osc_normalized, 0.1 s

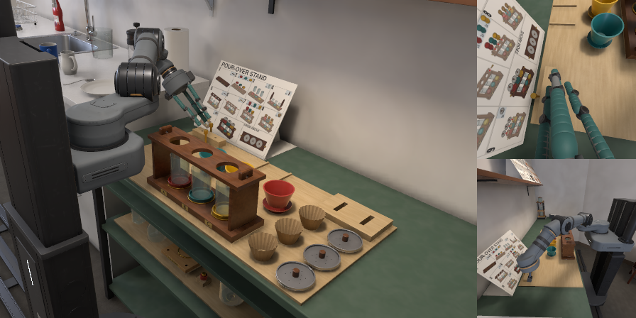R 593 240 891, 23 -67 -71, -69 -63 36, 36. Base. Camera -359 -934 1500, 62 63 -46, 73 -68 5

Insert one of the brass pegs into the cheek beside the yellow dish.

[0.001, 0.005, -0.017, 0.000, 0.000, 0.000, 0.44, 0.000, 0.000, 0.000]
